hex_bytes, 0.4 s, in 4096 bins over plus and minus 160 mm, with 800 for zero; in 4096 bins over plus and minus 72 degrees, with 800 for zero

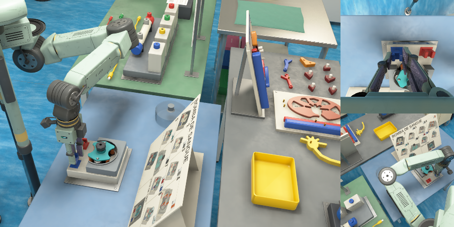R -256 894 803, 0 100 0, 16 0 99, 25. Base. Camera 975, 4 66 75, 100 -6 0

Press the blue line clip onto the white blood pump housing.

7FD7FD8BE800800800FEF800800800
